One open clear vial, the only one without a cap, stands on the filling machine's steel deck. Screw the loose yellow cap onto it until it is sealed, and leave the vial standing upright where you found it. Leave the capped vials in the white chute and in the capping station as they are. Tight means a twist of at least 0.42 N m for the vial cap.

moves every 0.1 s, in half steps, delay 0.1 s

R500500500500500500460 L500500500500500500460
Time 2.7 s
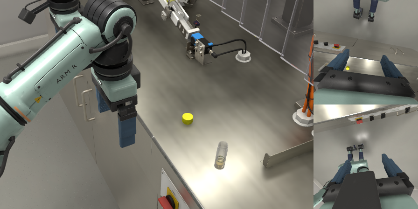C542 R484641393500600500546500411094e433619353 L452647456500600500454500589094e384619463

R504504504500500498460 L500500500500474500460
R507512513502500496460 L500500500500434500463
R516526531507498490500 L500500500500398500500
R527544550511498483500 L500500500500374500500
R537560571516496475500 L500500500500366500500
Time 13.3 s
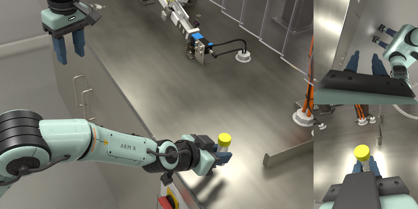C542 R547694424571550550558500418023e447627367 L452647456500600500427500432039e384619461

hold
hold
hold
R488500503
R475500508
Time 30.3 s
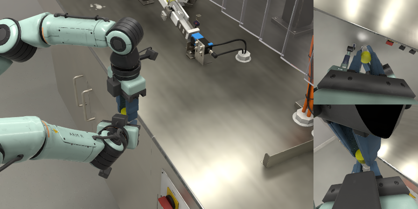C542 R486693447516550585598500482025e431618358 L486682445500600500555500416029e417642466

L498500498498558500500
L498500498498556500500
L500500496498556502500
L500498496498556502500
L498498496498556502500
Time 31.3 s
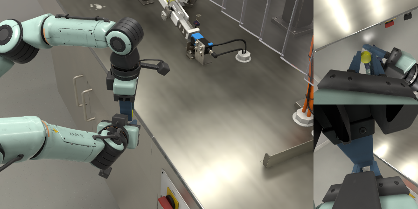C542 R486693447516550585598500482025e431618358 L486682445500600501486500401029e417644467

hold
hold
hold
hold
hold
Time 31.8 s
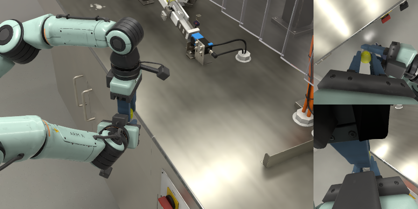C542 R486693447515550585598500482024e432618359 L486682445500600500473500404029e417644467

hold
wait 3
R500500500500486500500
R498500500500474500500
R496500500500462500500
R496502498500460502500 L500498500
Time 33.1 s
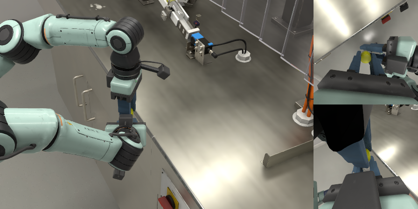C542 R485693447497550587600500503024e434620367 L486682445500600499474499403029e417644467

hold
L500498502502506500510
hold
hold
L500502500500502500500
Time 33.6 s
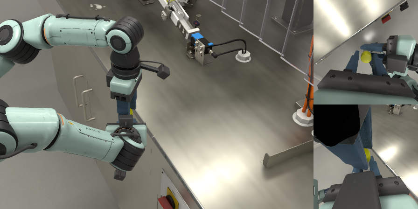C542 R485693447495550586600500505024e435620367 L486682445500600500472500404039e418644467

L500500498
L500490498e504506500
L498476500e506506496
R500500500 L490454499500496500500e501498492
R502500500 L476438500500490500500
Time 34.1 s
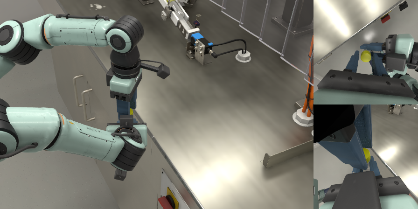C542 R485693447495550586600500505024e435620367 L486680445500600500472500404039e418645467

R512500497500504500500 L450432496500478500500
R527500490500508500500 L424440497500468500500
R555500482500516500500 L408452496500462500500
R584500472500524500500 L408462496500460500500
R615500462500534500500 L424472495500468500500
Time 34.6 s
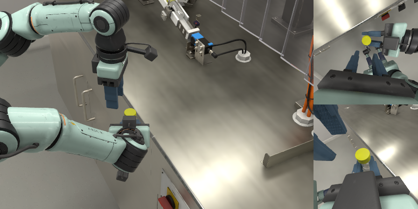C542 R490693446499550587600500501024e436620368 L475669445500600500488500401039e408636471

R633500455500540500500 L446480496500476502500
R646500450500544500500e528522534 L468490498500486502500
R650500448500546500500e531526538
R652500447500546500500e535530541
R652500447500546498500e539534539
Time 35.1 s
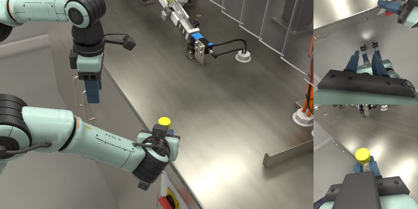C542 R515693437521550584597501475024e441625375 L466666444500600500501500400039e401632473

R648500446500544498500
R638502450500542498500
R613510458500534500500
R582520470500526500500
R551528482
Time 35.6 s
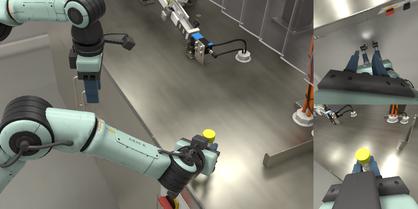C542 R541694427543550575587500450024e450632381 L466666444500600500501500400039e402632473

R529530490
R514524495
hold
hold
hold
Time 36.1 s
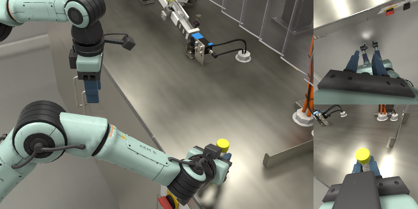C542 R546698425546550573584500446024e452635382 L466666444500600500501500400039e402632473

R500502500500500500500
hold
hold
hold
hold
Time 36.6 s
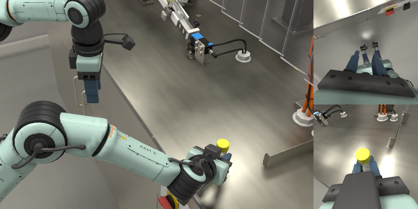C542 R546698425546550573584500446024e452635382 L466666444500600500501500400039e402632473

hold
hold
R500502500500500500530
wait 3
R496498496
R491496487
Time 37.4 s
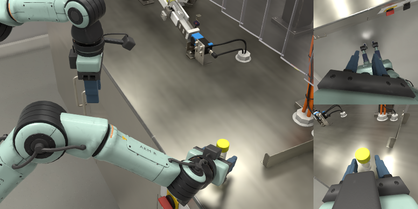C542 R546698425547550573584500446054e452635382 L466666444500600500501500400039e402632473

R480490469
R468482448
R457468429
R448452414
R444442410
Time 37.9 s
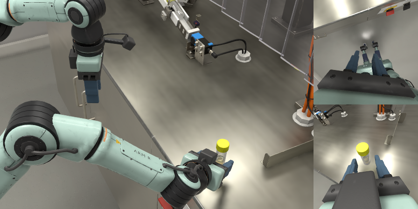C542 R541695418547550573584500446054e447629374 L466666444500600500501500400039e402632473

R444436412
R451442424e444460414
R464456441
R477472462
hold
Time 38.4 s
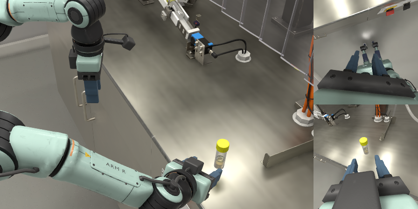C542 R532684403547550573584500446054e437621359 L466666444500600500501500400039e402632473

hold
R498498496
hold
hold
hold
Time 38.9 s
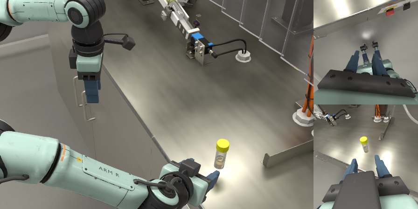C542 R531683401546550573584500446054e437621357 L466666444500600500501500400039e402632473

hold
hold
hold
hold
hold
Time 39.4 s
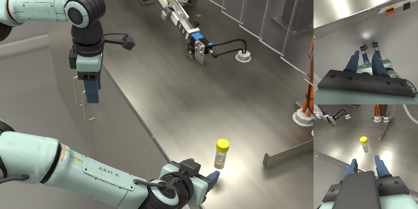C542 R531683401546550573584500446054e437621357 L466666444500600500501500400039e402632473

done
